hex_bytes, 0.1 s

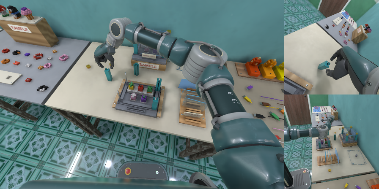R -184 439 460, 0 100 0, -99 0 13, 21, tips 15 22 124, 15 72 125, 6 43 74, -10 40 66, -22 39 60. Base. Head 2 57. Camera 542, 0 84 55, 100 0 0

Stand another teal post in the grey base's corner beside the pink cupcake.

80A80886B80180380EC99800800800800800800800800800800800800800800800800800800800800
